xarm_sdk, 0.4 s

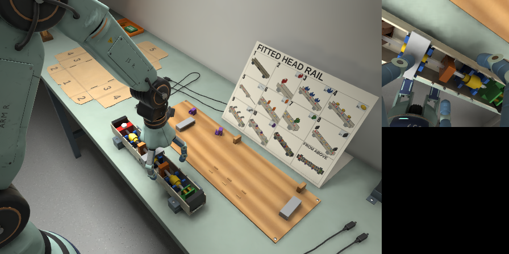R 367 -41 75, 0 -3 -100, -22 -97 3, 97, tips 0 -55 145, 50 29 147, -49 29 147. Base. Camera -44 -484 752, 57 46 -67, 61 -79 -2
arm.set_servo_cartesian([367.2, -41.5, 75.4, 178.2, -0.5, -12.9])
arm.set_gripper_position(580)
arm.move_thumb(0.0, -55.3, 144.7)
arm.move_index(49.6, 28.5, 146.8)
arm.move_middle(-49.3, 28.6, 146.9)
base.move(0.0, 0.0, 0.0)

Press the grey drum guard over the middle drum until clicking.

arm.set_servo_cartesian([367.2, -43.8, 57.5, 174.4, 0.0, -13.0])
arm.set_gripper_position(594)
arm.move_thumb(0.0, -58.3, 147.7)
arm.move_index(49.2, 28.5, 146.7)
arm.move_middle(-49.6, 28.7, 146.9)
base.move(-0.1, 0.1, 0.0)
